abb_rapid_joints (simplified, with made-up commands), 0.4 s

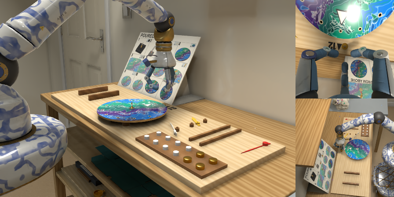R joints 2 45 10 73 -8 64 -60, 623 44 79, -1 0 -100, 34 94 0, 33, tips 0 -25 132, 21 12 132, -21 12 132. Torso joints 490. Base. Camera -52 -783 355, 57 78 -28, 81 -59 -1
MoveAbsJ [1.7,44.9,10.4,72.6,-8.1,63.8,-60.5], v10, fine, tool0;
g_MoveTo 33.1;
Set_thumb [0.0,-24.8,132.2];
Set_index [21.4,12.1,132.5];
Set_middle [-20.7,12.4,132.3];
Set_torso [490.2];
Set_base [0.0,0.0,0.0];

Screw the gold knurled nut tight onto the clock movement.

MoveAbsJ [1.6,48.4,10.0,74.6,-8.7,58.1,-60.1], v150, fine, tool0;
g_MoveTo 33.0;
Set_index [21.5,12.1,132.4];
Set_middle [-20.8,12.6,132.2];
Set_base [0.0,0.1,0.0];
